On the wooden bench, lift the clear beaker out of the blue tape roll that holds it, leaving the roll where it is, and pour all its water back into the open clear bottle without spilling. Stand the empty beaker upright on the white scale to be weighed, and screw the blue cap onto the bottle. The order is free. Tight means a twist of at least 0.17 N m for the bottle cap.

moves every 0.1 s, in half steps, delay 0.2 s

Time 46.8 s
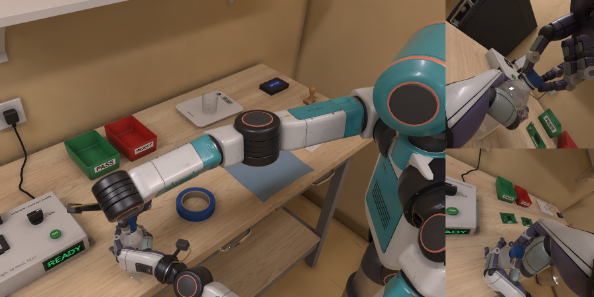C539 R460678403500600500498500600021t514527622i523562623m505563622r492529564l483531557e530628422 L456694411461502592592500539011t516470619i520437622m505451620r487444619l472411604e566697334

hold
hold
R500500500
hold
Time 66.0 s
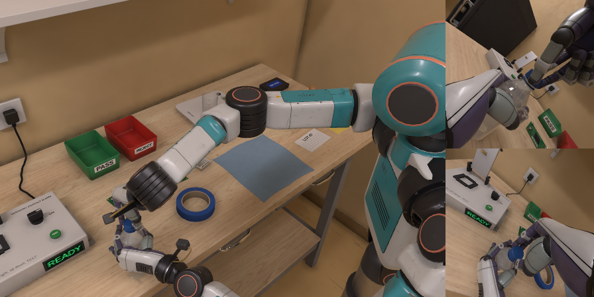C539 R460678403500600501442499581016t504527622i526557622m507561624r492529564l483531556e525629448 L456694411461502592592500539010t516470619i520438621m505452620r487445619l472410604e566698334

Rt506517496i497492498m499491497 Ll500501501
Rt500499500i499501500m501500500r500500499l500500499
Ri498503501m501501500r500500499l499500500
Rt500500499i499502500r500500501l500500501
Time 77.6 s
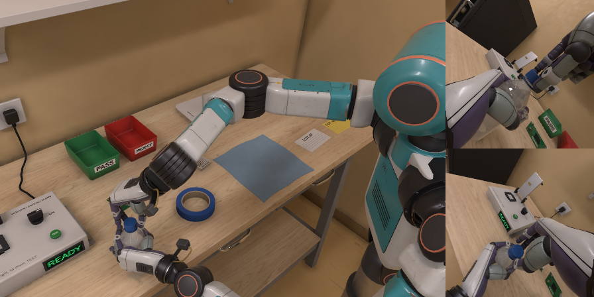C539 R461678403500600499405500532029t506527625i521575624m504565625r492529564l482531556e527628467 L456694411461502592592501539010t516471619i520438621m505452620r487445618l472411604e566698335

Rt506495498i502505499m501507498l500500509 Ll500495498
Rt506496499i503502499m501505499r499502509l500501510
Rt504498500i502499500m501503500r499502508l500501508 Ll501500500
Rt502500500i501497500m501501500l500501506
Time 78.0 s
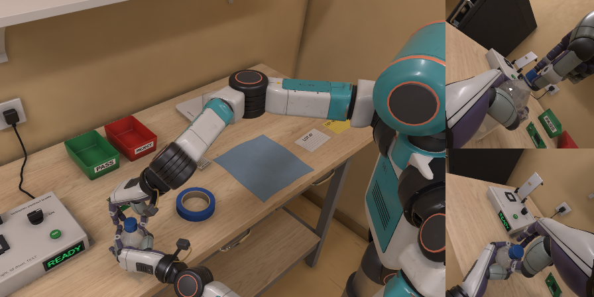C539 R461678403500600499405500532040t512521623i522580623m505572623r492530570l482531563e527628467 L456694411461502592592501539010t516471619i520438621m505452620r487445618l472409604e566698335

R503500499t501501499i501496500
R500502496i500496500r500500501l500501502
R499502494
R500500496i500498500 Ll500501501
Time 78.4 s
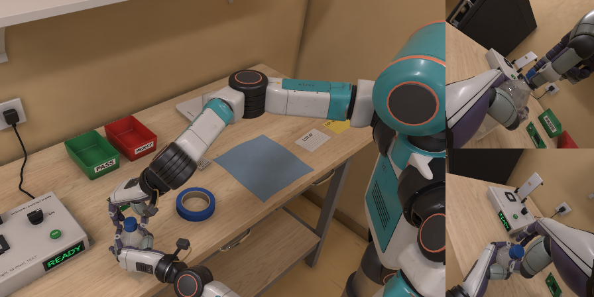C539 R461678403500600499405500532040t514521622i524577623m506574623r491531577l482532569e527628467 L456694412461502592592501539010t516470619i520438621m505452620r487445618l472410604e566697335

L500498500
L499498502
Ri500499500
hold
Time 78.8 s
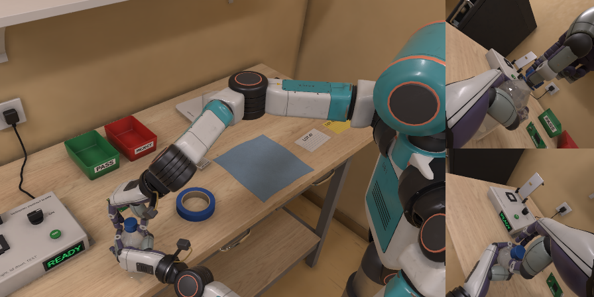C539 R461678402500600499405500532038t515521622i524575623m506574623r491531578l482532570e527629466 L456694411461502592592501539010t516470619i520438621m505452620r487445618l472410604e566697334

hold
hold
hold
hold
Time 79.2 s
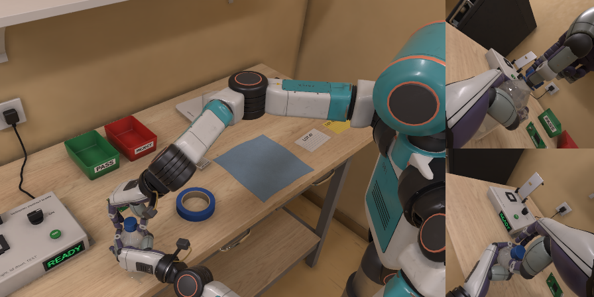C539 R461678402500600499405500532038t515521622i523574623m506574623r491531578l482532570e527629466 L456694412461502592592501539010t516470619i520438621m505452620r487445618l472411604e566697335

hold
hold
hold
hold
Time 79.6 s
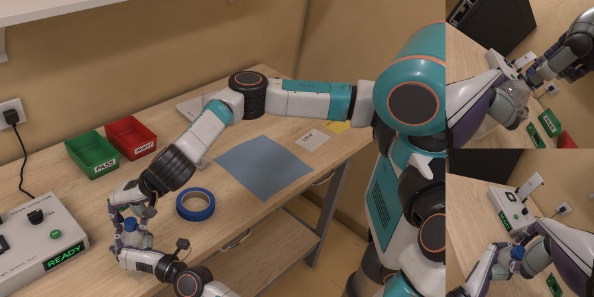C539 R461678402500600499405500532038t515521622i523574623m506574623r491531578l482532570e527629466 L456694412461502592592501539010t516470619i520438621m505452620r487445618l472411604e566697335

hold
hold
Rt502509500m498491500
Rt503521498m498490499
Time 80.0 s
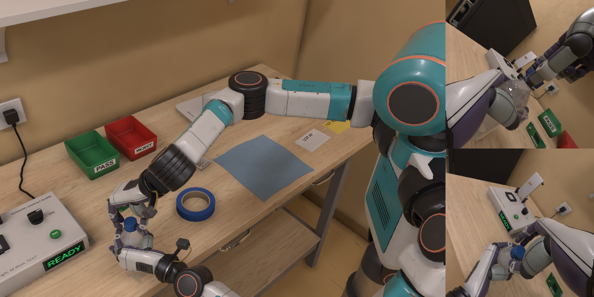C539 R461678402500600499405500532038t515521622i523574623m506574623r491531578l482532570e527629466 L456694412461502592592501539010t516470619i520438621m505452620r487445618l472411604e566697335

Rt503523497m498488498
Rt503525494m500487496 Ll500502501
Rt504529490m500486494
Rt503530489
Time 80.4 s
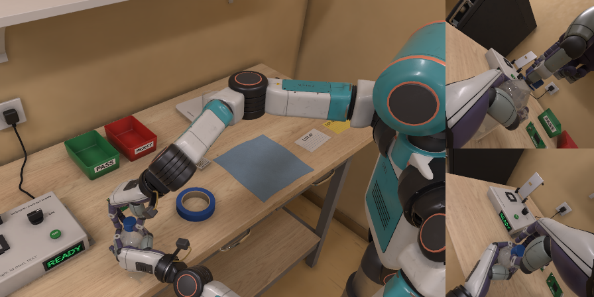C539 R461678402500600499405501532025t517531623i523574623m503569624r491531578l482532570e527629466 L456694412461502592592501539010t516470619i520438621m505452620r487445618l472411604e566697335

Rt501530488m501485494
Rt500530488
Rt500530487
Ll501502500
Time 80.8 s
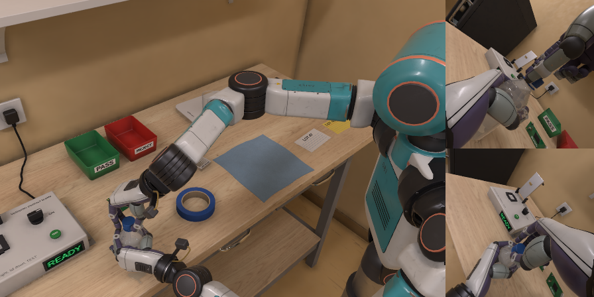C539 R461678402500600499405501532021t518536623i523574623m502571624r491531578l482532570e527629466 L456694412461502592592500539010t516470619i520437622m505452620r487445618l472412605e565697334

hold
Ll501500500
R497502501 Ll500496499
L505498496
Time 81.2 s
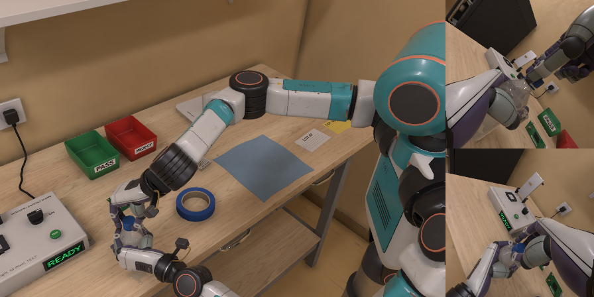C539 R461678402500600499405501532021t517537623i523574623m502573624r491531578l482532570e527629466 L456694412462502592592500538010t516470619i520437622m505452620r487445618l472414605e565697334

Ll500499500
hold
hold
hold
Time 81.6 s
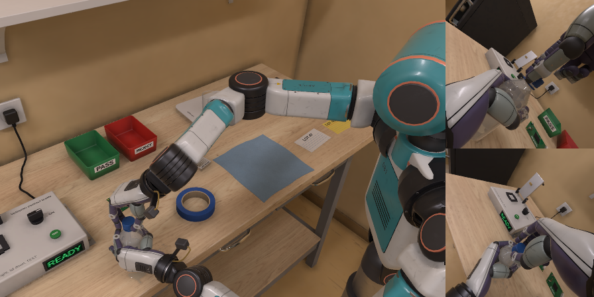C539 R461678401500600499405501531021t517538623i523574623m502573624r491531578l482532570e527629466 L456694412461502592592500539011t516470619i520437622m505452620r487445618l472411604e565697334

Ll500502500
hold
Ll500499500
Ll500495499
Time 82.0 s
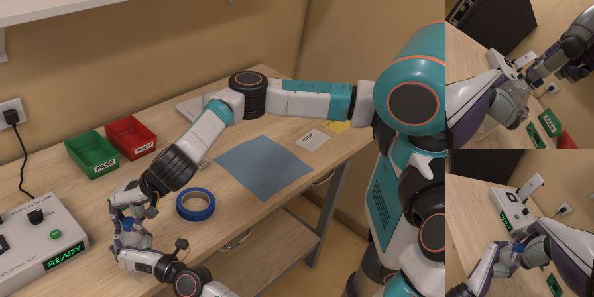C539 R461678401500600499405501531021t517538623i523574623m502573624r491531578l482532570e527629466 L456694412461502592592500539011t516470619i520437622m505452620r487445618l472412605e565697334

hold
R497502505 Ll501500500
hold
hold
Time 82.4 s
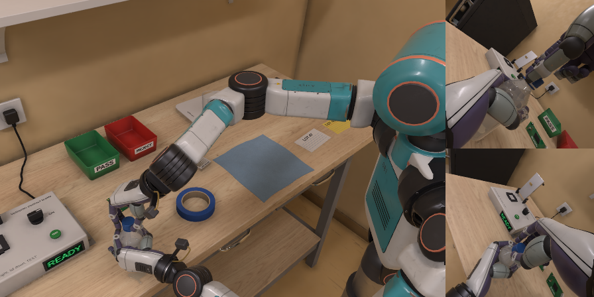C539 R461678401500600499405501531021t517538623i523574623m502573624r491531578l482532570e527629466 L456694412461502592592500539011t516470619i520437622m505452620r487445618l472408603e565697334

hold
hold
Ll500501501
hold
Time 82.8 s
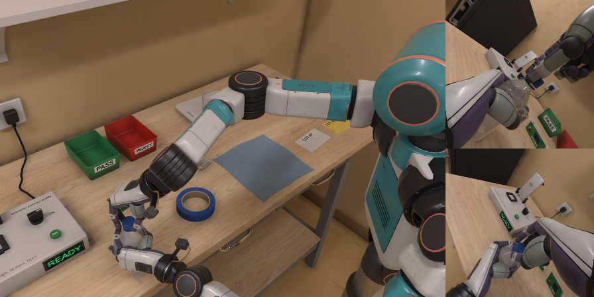C539 R461678402501600499405501531021t517537623i523574623m502573624r491531578l482532570e527629466 L456694412461502592592500539010t516470619i520437622m505452620r487445618l472410604e565697334

hold
hold
hold
Ll500502500
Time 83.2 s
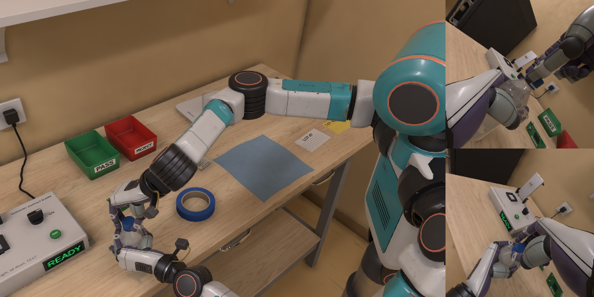C539 R461678402501600499405501531021t517537623i523574623m502573624r491531578l482532570e527629466 L456694412461502592592500539010t516470619i520437622m505452620r487445618l472411604e565697334

hold
Ll500499500
Ll500495499
hold
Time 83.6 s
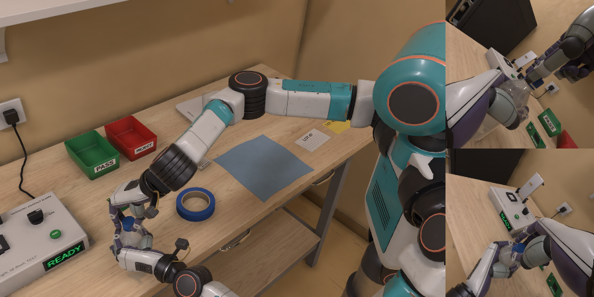C539 R461678402501600499405501531021t517537623i523574623m502573624r491531578l482532570e527629466 L456694412461502592592500539010t516470619i520437622m505452620r487445618l472413604e565697334

Ll501500500
hold
L506498499
R496502502
